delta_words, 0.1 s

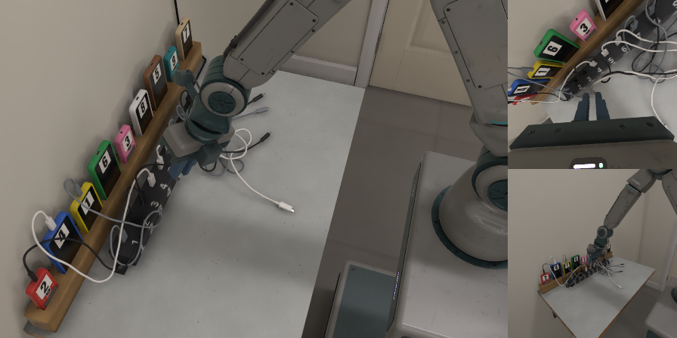R -134 749 538, -41 91 -1, 73 34 60, 11. Base. Camera 891, 0 81 58, 100 1 0

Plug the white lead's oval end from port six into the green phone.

R left 7 up 9 away 2 tipaway 6 ccw 5 tipleft 2 close 11 B500500500
